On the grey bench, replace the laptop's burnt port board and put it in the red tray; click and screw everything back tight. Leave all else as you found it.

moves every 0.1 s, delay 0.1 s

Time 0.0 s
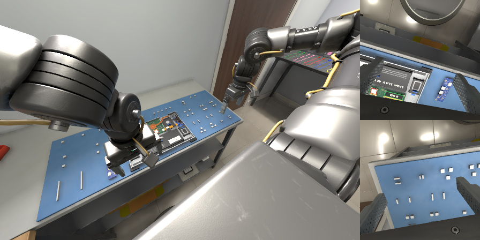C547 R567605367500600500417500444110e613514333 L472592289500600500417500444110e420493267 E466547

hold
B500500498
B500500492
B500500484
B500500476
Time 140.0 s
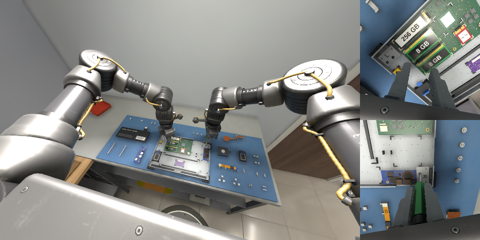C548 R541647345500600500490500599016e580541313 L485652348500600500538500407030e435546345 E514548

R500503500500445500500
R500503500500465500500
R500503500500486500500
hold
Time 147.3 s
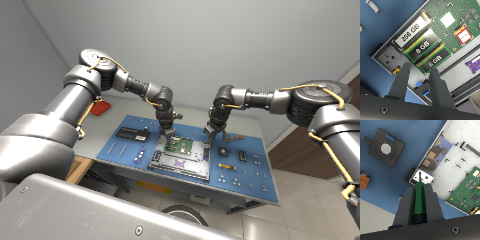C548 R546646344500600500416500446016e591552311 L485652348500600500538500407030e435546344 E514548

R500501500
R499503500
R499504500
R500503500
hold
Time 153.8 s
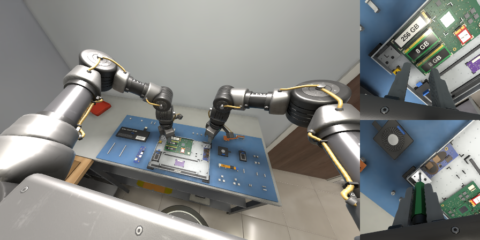C548 R546647344500600500433500426016e590552311 L485652348500600500538500407030e435546344 E514548

R500502500500500500500
hold
R500501500
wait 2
R500502500500492500500
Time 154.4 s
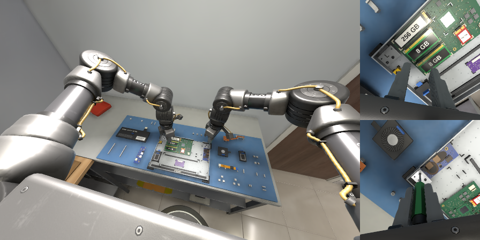C548 R546648344500600500433500426016e590553311 L485652348500600500538500407030e435547345 E514548

R500502500500482500500
R500503500500466500500
R500503500500451500500
R500503500500443500500e493486501
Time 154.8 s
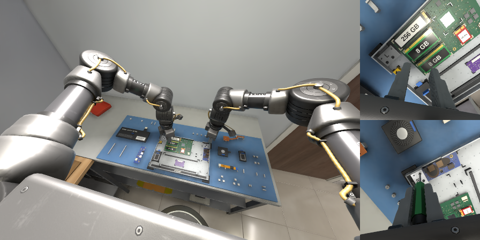C548 R546648344500600500462500408016e589551312 L485652348500600500538500407030e435547345 E514548

R500503500500441500500
R500503500500442500500
R500503500500442500500e491486501
R500503500500442500500e493491501
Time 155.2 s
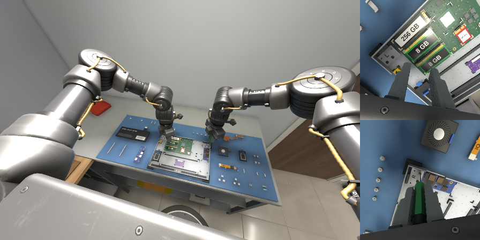C548 R546647344500600500542500409016e586544312 L485651348500600500538500407030e435546345 E514548

R500503500500441500500
R500503500500441500500e500500500
R500503500500441501500e501502500
R500503500500442501500e501502500
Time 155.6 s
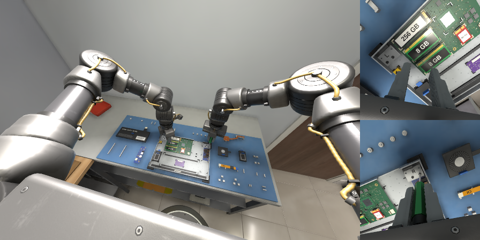C548 R546648344500600500596500471016e584542312 L485652348500600500538500407030e435547345 E514548

R500502500500442500500e501502500
R499502500500441500500e501503500
R499503500500442500500e502503500
R500503500500442501500e501502500
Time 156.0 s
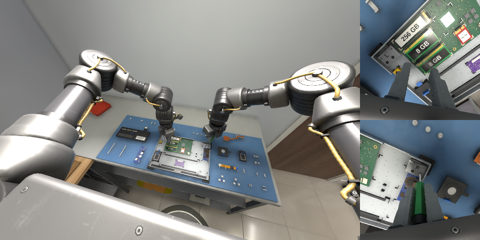C548 R546647344501600500586500551016e584542312 L485652348500600500538500407030e435546345 E514548

R500503500500442501500e500500500
R500502500500441501500e501502500
R499502500500441500500e501501500
R500502500500441500500e501501500
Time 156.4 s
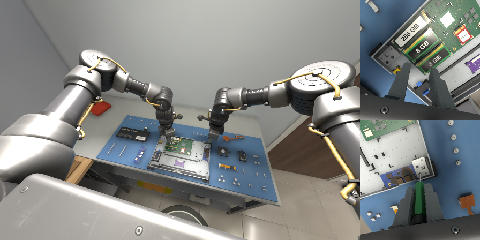C548 R546648344500600500521500598016e584541312 L485652348500600500538500407030e435546345 E514548

R500502500500441500500e501502500
R500503500500442501500
R500503500500446500500
R500503500500465500500
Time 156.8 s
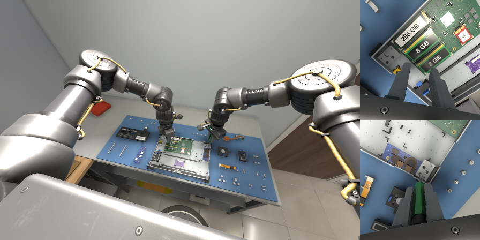C548 R546648344500600500442500582016e584541312 L485652348500600500538500407030e435547345 E514548

R500503500500485500500
hold
hold
R500499500500508500500
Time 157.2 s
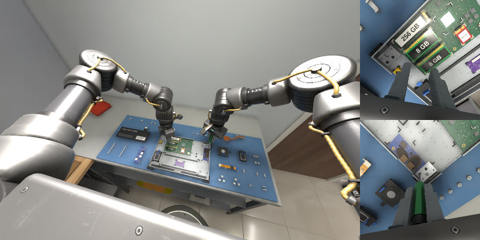C548 R546647344500600500426500567016e582539312 L485652348500600500538500407030e435546345 E514548

R499496500500518500500
R499496500500534500500
R500498499500548500500
R500500499500556500500
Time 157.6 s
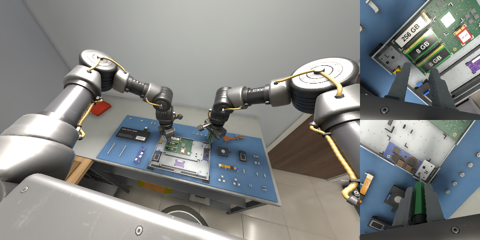C548 R545646344500600500463500593016e585541312 L485652348500600500538500407030e435546344 E514548

R500500500500557500500
R500500501500558500500
R501500501500557500500
R500500500500557500500
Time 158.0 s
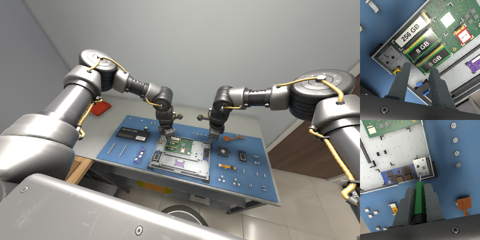C548 R545646344500600500543500590016e588547311 L485652348500600500538500407030e435546344 E514548

R500500500500558500500
R500500500500558500500
R500500500500557500500e502505500
R500500499500557500500
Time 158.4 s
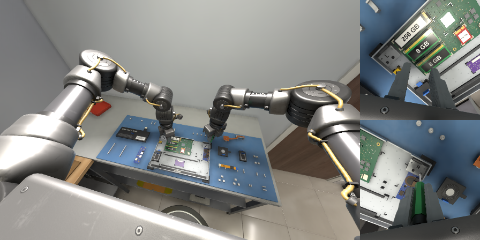C548 R545647344500600500592500538016e590552311 L485652348500600500538500407030e435546345 E514548

R500499500500557500500
R500500500500558500500e500501501
R501500500500558500500e498491501
R500499500500557500500e499495501
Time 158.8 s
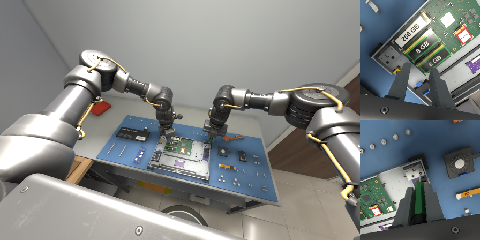C548 R545647344500600500590500457016e591554311 L485652348500600500538500407030e435547344 E514548

R500500499499558500500e499498501
R500500499499558500500
R500499500500557500500e500500501
R500500499500557500500e500497501
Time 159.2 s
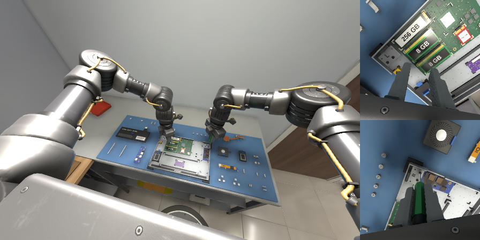C548 R546647344500600500529500404016e591553311 L485652348500600500538500407030e435546344 E514548

R500500500500557500500e499496501
R500500499500557500500
R500499500500554500500e500499501
R500502499499535500500
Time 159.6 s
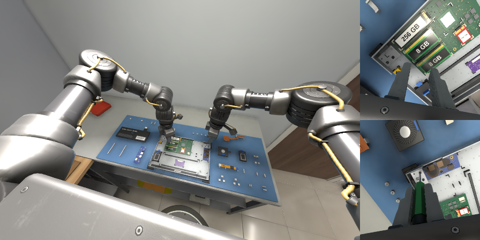C548 R546646344500600500450500414016e591553311 L485652348500600500538500407030e435546344 E514548

R500502500500513500500
R500503499
R500502500
hold
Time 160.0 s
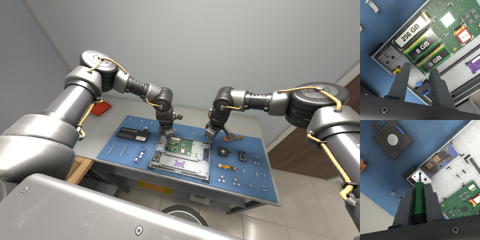C548 R546648344500600500433500426016e591554311 L485653348500600500538500407030e435547344 E514548

R500501500
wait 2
R500502500500493500500
R500502500500482500500
R500502500500465500500
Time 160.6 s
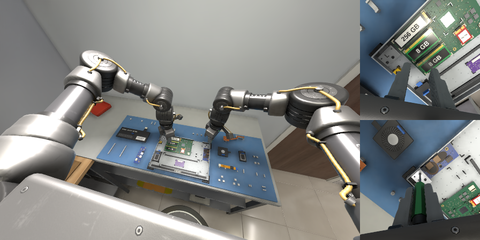C548 R546648344500600500436500424016e590554311 L485652348500600500538500407030e435547345 E514548

R500502500500451500500
R500502500500444500500
R500503500500442500500e493485501
R500503500500441500500
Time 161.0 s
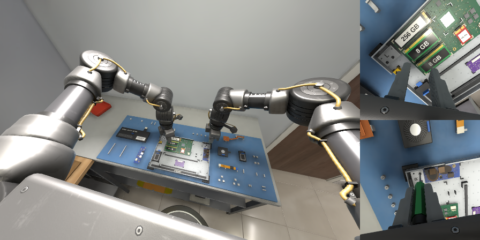C548 R546648344500600500492500400016e589550312 L485652348500600500538500407030e435547345 E514548

R500503500500441500500
R500503500500442500500
R500502500500442500500
R500502500500442500500e494494501
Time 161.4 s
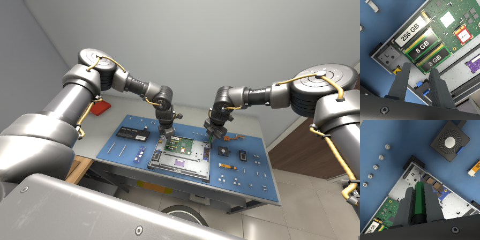C548 R546646344500600500568500427016e586542312 L485651348501600500538500407030e435546345 E514548

R500502500500441500500e498500501
R500502500500442500500
R500503500500442500500e500501500
R500503500500442500500e501503500
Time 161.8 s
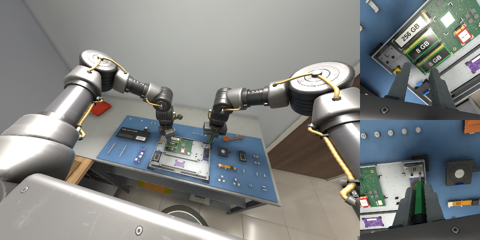C548 R546648344500600500600500501016e584541312 L485652348500600500538500407030e435547345 E514548

R500503500500441501500e502504500
R500503500500442501500e502503500
R500502500500442501500e502503500
R499502500500442500500e500500500
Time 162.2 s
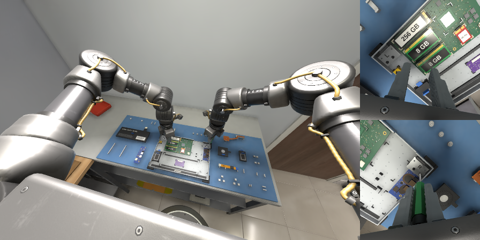C548 R546648344500600500566500575016e584542312 L485652348500600500538500407030e435547345 E514548

R499502500500442500500e501502500
R500503500500442500500
R500503500500441501500e501501500
R500503500500442501500
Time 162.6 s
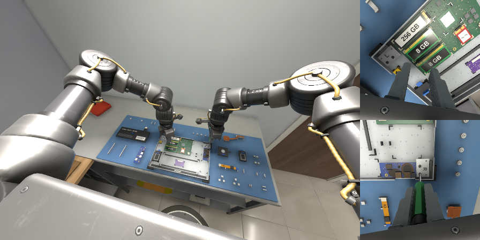C548 R546647344501600500489500599016e584541312 L485652348500600500538500407030e435547345 E514548

R500502500500446501500
R500502500500465500500
R499502500500486500500
hold
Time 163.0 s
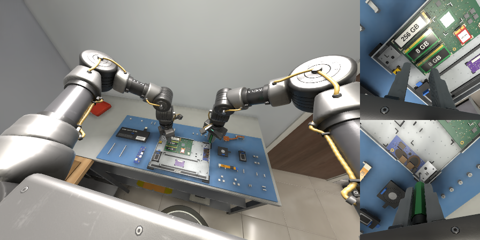C548 R546648344500600500428500569016e582539312 L485652348500600500538500407030e435547345 E514548

hold
R500502500500501500500
R500499500500507500500
R499496500500517500500
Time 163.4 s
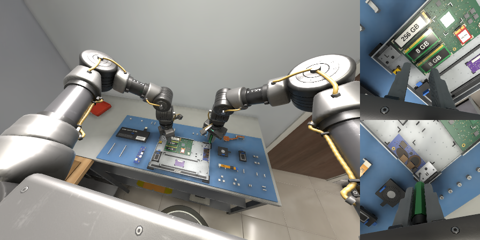C548 R545648344500600500426500568016e582538312 L485652348500600500538500407030e435547345 E514548

R500496500500534501500
R500498500500549501500
R500500500500556500500
R500500500500557500500
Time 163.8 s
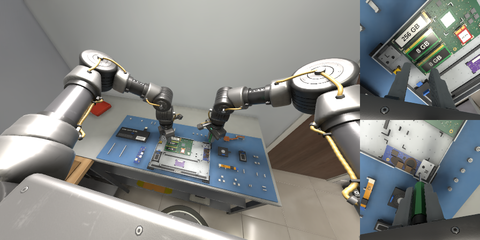C548 R545647344500600500463500593016e585541312 L485652348500600500538500407030e435547345 E514548

R500500500500558500500
R500500500500557500500
R500500500500557500500
R500500500500557500500
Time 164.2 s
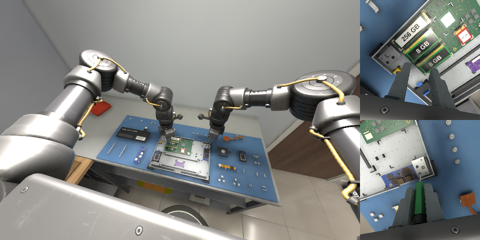C548 R545647344500600500544500590016e588547311 L485652348500600500538500407030e435547344 E514548

R500499500500558500500
R500500500500557500500e503509499
R500500500500558500500e501502501
R500500500499557500500e499501501
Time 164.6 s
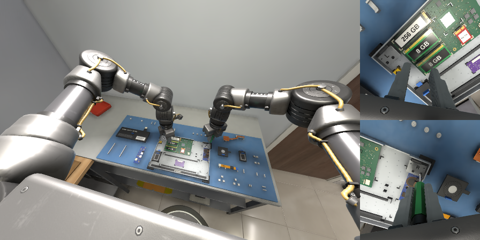C548 R545646344500600500596500528016e590553311 L485652348500600500538500407030e435547344 E514548

R500499500499557500500e499500500
R500500499500557500500e500498501
R500500499500558500500e500499500 Le499501500
R500500500500558500500e500500501
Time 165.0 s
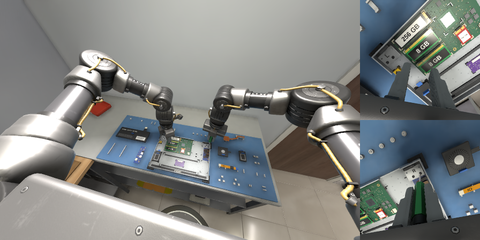C548 R546647344500600500586500449016e590553311 L485652348500600500538500407030e435547344 E514548

R500500500500558500500e500501501
R500500499500558500500e501500501
R501499499500558500500e501501501
R501500499499558500500e499497500
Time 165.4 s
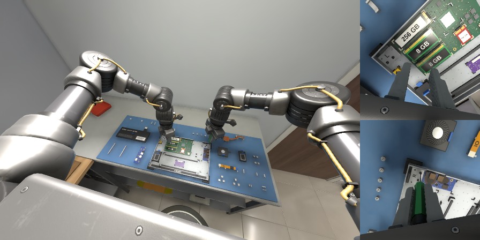C548 R545647344500600500520501402016e591553311 L485652348500600500538500407030e435547344 E514548

R500499500500557500500
R499500500500553500500e499499501
R500501500500534500500
R500502500
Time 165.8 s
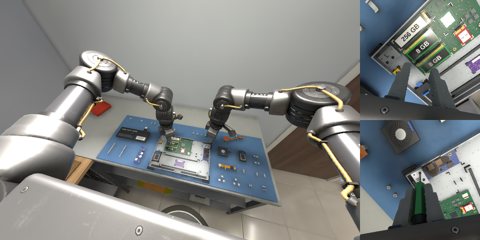C548 R546647344500600500442500418016e590553311 L485652348500600500538500407030e435547344 E514548

R500503499500502500500
R500503500
hold
hold
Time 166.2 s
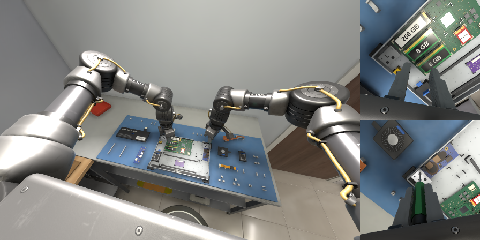C548 R546648344500600500433500426016e590553311 L485652348500600500538500407030e435547345 E514548

R500501500500499500500
R500502500500493500500
R500502500500483500500
R500503500500466500500e497491502
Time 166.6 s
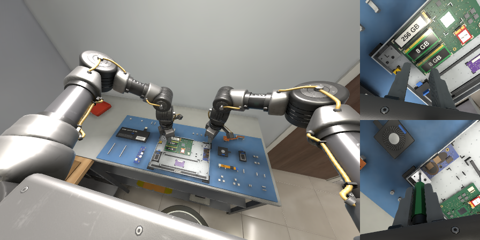C548 R546648344500600500438500421016e590553311 L485652348500600500538500407030e435547345 E514548

R500503500500451500500
R500503500500443500500
R500503500500442500500
R500503500500441500500e492485501
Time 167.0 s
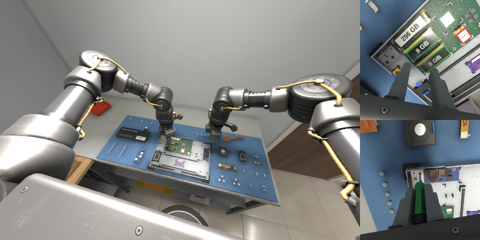C548 R546648344500600500502500400016e588548312 L485652348500600500538500407030e435547345 E514548

R500503500500441500500
R500503500500441500500
R500502500500442500500e496494500
R500502500500442500500e499499500
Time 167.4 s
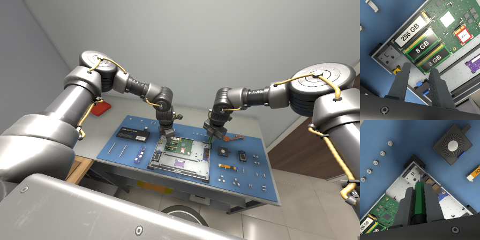C548 R546648344500600500576500435016e585542312 L485652348500600500538500407030e435547345 E514548

R500503500500442500500e500500500
R500503500500442500500e501501500
R500503500500441500500e501501500
R500503500500442500500e501501500
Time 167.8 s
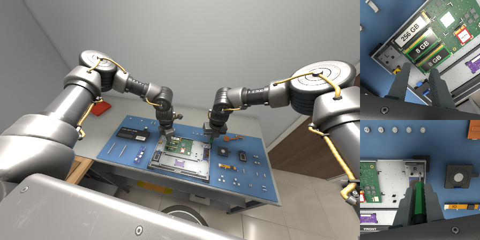C548 R546647344500600500598500522016e584541312 L485652348500600500538500407030e435547345 E514548

R500502500500442501500e502503500
R500502500500442501500e501502500
R500502500500442500500e501502500
R499503500500441500500e501501500
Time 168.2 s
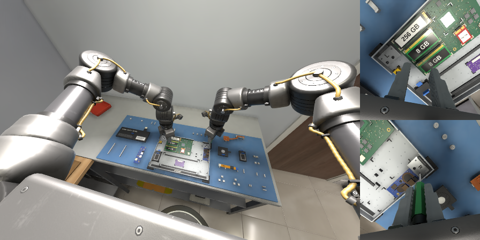C548 R546647344500600500559500581016e584541312 L485652348500600500538500407030e434547345 E514548

R499503500500441500500e500500500
R500502500500442500500e501502500
R500502500500441501500
R500502500499442501500e501501500
